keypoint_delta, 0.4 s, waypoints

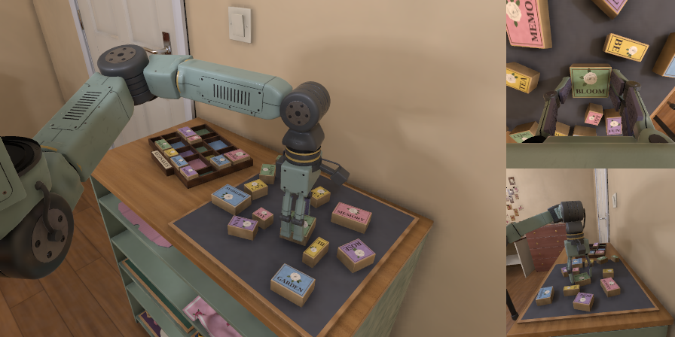R 94 452 516, 3 100 -1, -45 0 -89, 63. Base. Camera 494, 0 53 84, 100 0 0

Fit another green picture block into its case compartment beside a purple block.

R498469504494500491505500508 B500500500
